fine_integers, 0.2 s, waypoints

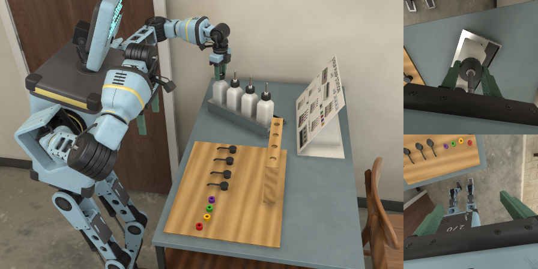R 318 -181 433, 0 0 -100, 0 -100 0, 110. L 394 532 195, 0 0 -100, 36 93 0, 40. Base. Camera 741 -1183 1172, -20 77 -60, 97 23 -4
31776,-18126,43274,31400,-8,-42,11000,39393,53245,19525,-5671,-30870,-37,3994,0,0,0

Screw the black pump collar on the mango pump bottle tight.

31755,-18176,43317,31417,3,-18,11000,39396,53248,19566,-18461,-25392,-51,3092,1,-3,-1
